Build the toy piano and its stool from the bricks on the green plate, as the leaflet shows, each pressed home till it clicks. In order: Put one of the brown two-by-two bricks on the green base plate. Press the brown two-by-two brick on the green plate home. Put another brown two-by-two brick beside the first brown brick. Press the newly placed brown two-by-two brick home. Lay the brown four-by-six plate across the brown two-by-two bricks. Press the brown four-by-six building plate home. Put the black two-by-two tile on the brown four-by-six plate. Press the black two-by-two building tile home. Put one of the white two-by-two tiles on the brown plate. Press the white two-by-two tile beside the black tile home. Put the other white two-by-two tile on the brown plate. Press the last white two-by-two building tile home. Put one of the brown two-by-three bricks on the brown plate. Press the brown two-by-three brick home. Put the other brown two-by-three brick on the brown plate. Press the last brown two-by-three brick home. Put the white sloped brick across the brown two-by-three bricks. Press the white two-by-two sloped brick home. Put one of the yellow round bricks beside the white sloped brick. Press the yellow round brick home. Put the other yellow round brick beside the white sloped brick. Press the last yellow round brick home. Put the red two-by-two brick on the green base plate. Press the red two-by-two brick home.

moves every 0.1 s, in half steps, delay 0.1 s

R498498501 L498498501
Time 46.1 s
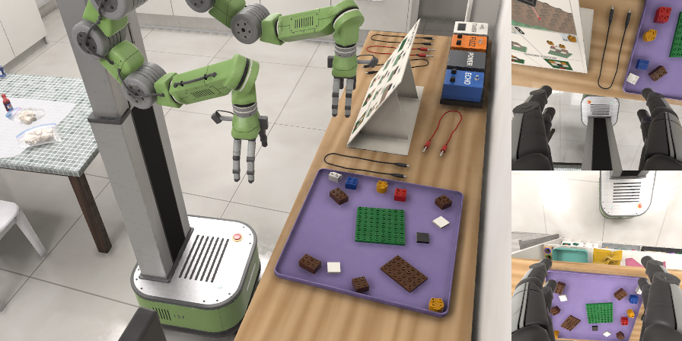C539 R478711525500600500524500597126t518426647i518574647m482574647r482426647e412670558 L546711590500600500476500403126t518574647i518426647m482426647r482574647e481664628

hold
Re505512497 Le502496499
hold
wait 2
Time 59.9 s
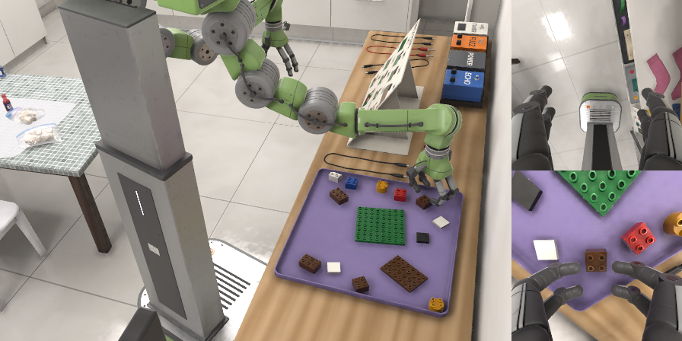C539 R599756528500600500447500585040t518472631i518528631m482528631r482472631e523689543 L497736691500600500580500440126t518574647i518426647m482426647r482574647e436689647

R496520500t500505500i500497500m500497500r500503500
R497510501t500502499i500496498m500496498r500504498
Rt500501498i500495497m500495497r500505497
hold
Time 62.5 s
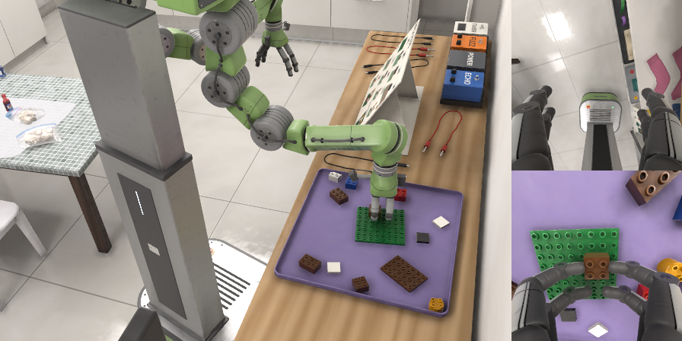C539 R563756514500600499519500598027t518479631i518522631m482515628r482485628e493702545 L497736691500600500580500440126t518574647i518426647m482426647r482574647e436689647

R497504501502498501500
R497506501
R497506501500498500500
hold
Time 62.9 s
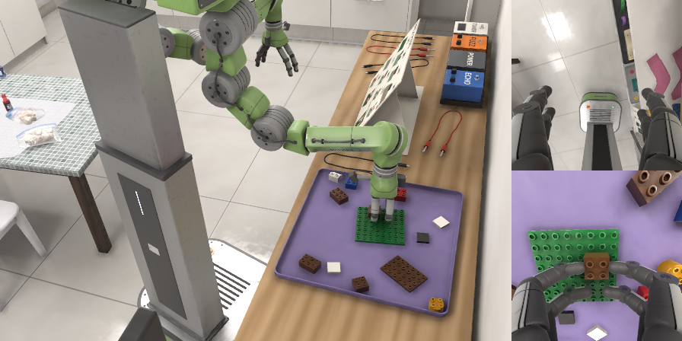C539 R563757515499600500518500598027t518479631i518522631m482515628r482485628e493702545 L497736691500600500580500440126t518574647i518426647m482426647r482574647e436689647

R498502499
hold
R498502499
hold
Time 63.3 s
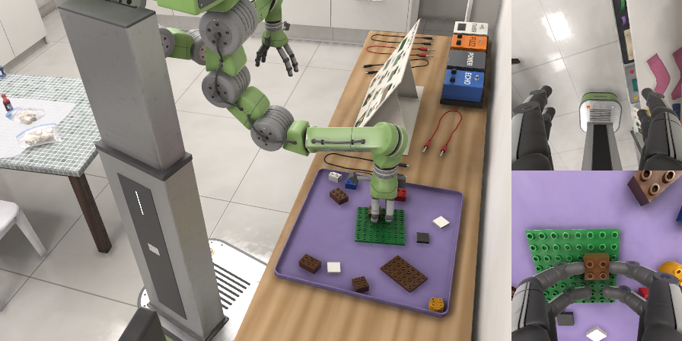C539 R563758515500600500518500598027t518479631i518522630m482515628r482485628e493702545 L497736691500600500580500440126t518574647i518426647m482426647r482574647e436689647

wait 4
Rt500502499i500496499
R496498500t500501500i500499500
Rt500499500i500501500m500501500r500499500
R498496499t500498500i500502500m500502500r500498500
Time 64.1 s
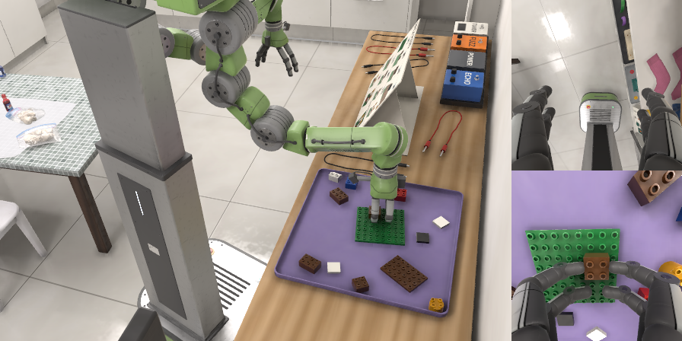C539 R563758515500600500518500598028t518478631i518522631m482515628r482485628e493702545 L497736691500600500580500440126t518574647i518426647m482426647r482574647e436689647

R497486501500500496500t500497500i500502500m500503500r500497500
R497476501500500493500t500497500i500503500m500504500r500496500
R497472501500502493500t500495500i500505500m500509501r500491501
R500474500499502495500t500507500i500497500m500500503r500500503
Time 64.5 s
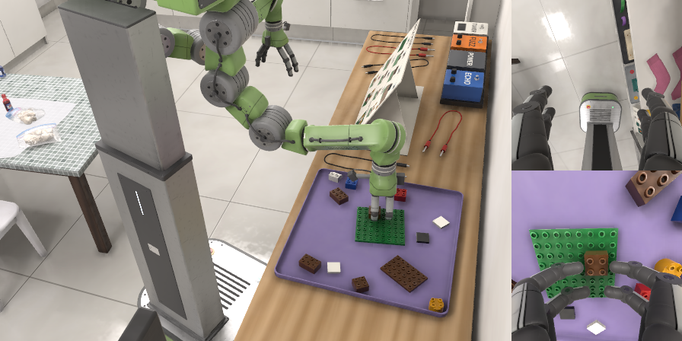C539 R563755515503600500518500598034t518475631i518525631m482518628r482482628e492702545 L497736691500600500580500440126t518574647i518426647m482426647r482574647e436689647

Rt500509500i500490500
Ri500488500m500490502r500510502
R497502501501500498500t500505500i500489500m500495500r500505500
Ri500495500m500495500r500505500
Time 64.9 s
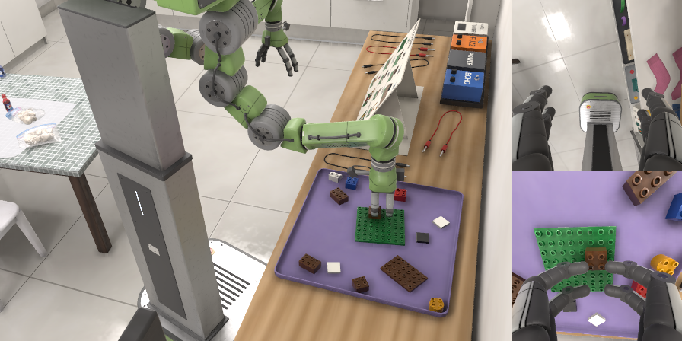C539 R564752515505600499519500598018t518483631i518517631m482516631r482484631e491702546 L497736691500600500580500440126t518574647i518426647m482426647r482574647e436689647

R496500500i500496500m500497500r500503500
R497500501t500502500
R498502499t500503500
R498502499t500501499i500496498m500496498r500504498
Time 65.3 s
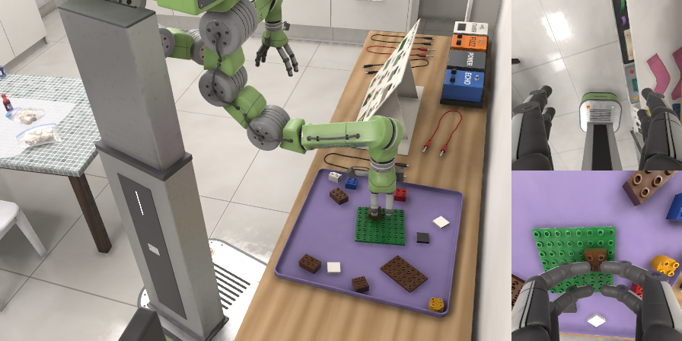C539 R563753515505600500519499598011t518485631i518513631m482512631r482488631e490702546 L497736691500600500580500440126t518574647i518426647m482426647r482574647e436689647

R498506499t500502500i500499500m500500499r500500499
R497510501
R497512501i500501501m500502501
R497518501r500499501
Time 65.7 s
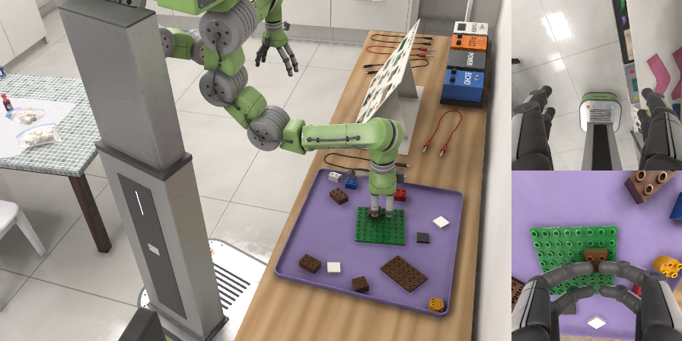C539 R564754515505600499519500598007t518488630i518511630m482512630r482488630e490702546 L497736691500600500580500440126t518574647i518426647m482426647r482574647e436689647

R495524501i500502501
R495526501
R495530501
R495534501t500498503i500503503m500499499r500501499
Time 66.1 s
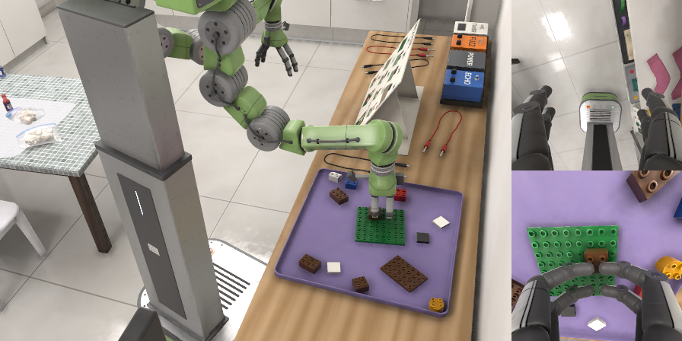C539 R564756515506600499519500598006t518489628i518511628m482512631r482488631e491703546 L497736692500600500580500440126t518574647i518426647m482426647r482574647e436689647

R495534501t500500502i500499502m500496498r500504498
R495534501t500501502i500496501m500493497r500507497
R495534501m500494497r500506497
R495534501
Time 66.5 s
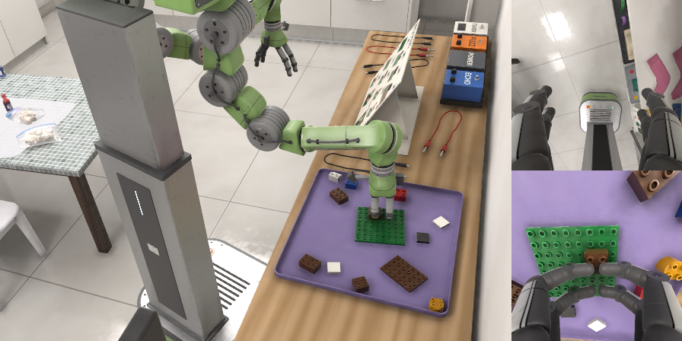C539 R564756515506600499519500598005t518490626i518511626m482508629r482492629e491703546 L496736692500600500580500440126t518574647i518426647m482426647r482574647e436689647

R495534501
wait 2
R495520501
R495504501m500499500r500501500
R495476497502506501500t500496504i500504504m500504501r500496501
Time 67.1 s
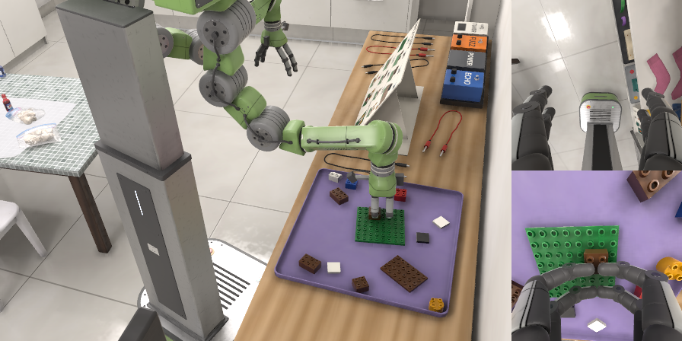C539 R564756515505600499519500598002t518490626i518508625m482507628r482493628e491703546 L496736692500600500580500440126t518574647i518426647m482426647r482574647e436689647

R496450491500516500500t500488504i500514504m500514502r500486502
R498438476500540500500t500483503i500519503m500520502r500480502
R499448462501562503500t500485502i500516502m500518502r500482502
R502458454502572504500m500511501r500489501e531476476
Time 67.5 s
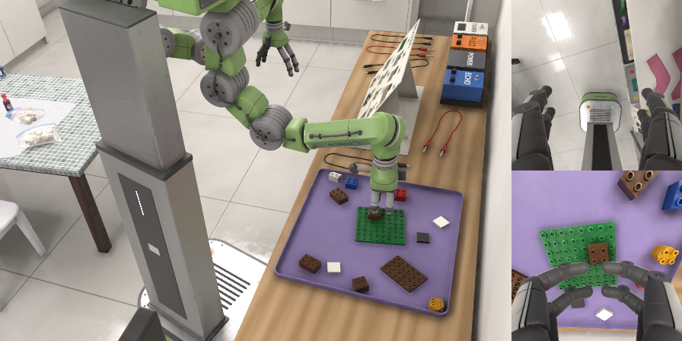C539 R564748512504600499533500594022t518480630i518518630m482517630r482483630e492701544 L497736691500600500580500440126t518574647i518426647m482426647r482574647e436689647

R504464454502572504500
R506466452502572504500i500502500
R502474457503568502500t500500499
R501486468502550501500t500501499
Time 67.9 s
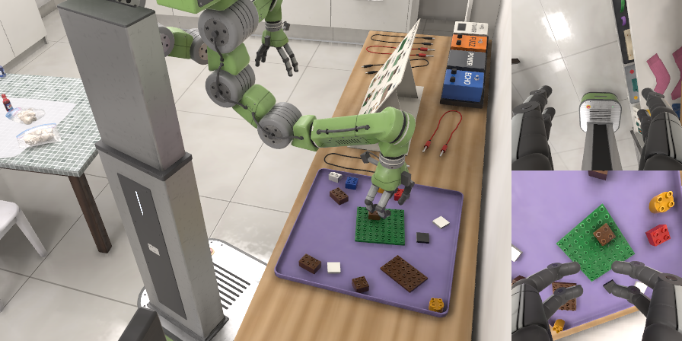C539 R565740502501600499577500564040t518471631i518527631m482528631r482472631e499696539 L497736691500600500580500440126t518574647i518426647m482426647r482574647e436689647

R500500481500530500500
R498502492500514500500
R497500498
hold
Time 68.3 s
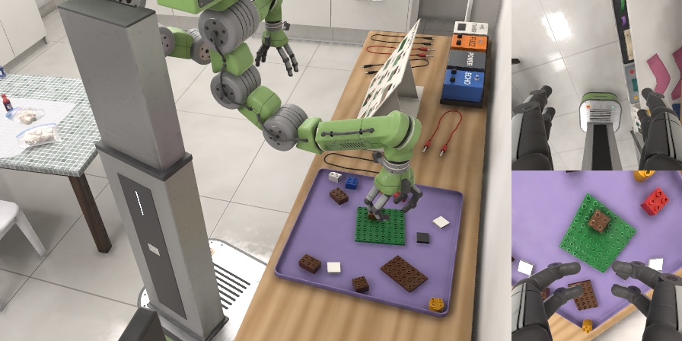C539 R565739497500600500591500541040t518472630i518528631m482528631r482472631e502695536 L497736691500600500580500440126t518574647i518426647m482426647r482574647e436689647

hold
hold
R491500488498500499500
R481504473495502497500
R470508449489506496500
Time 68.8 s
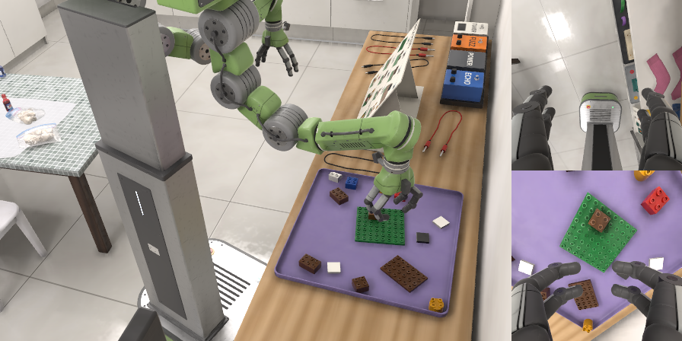C539 R565739496500600500591500541040t518472630i518528631m482528631r482472631e501695536 L497736691500600500580500440126t518574647i518426647m482426647r482574647e436689647

R457514428484510492500
R448516413480510490500
R443518405479512492500
R444518403478512494500
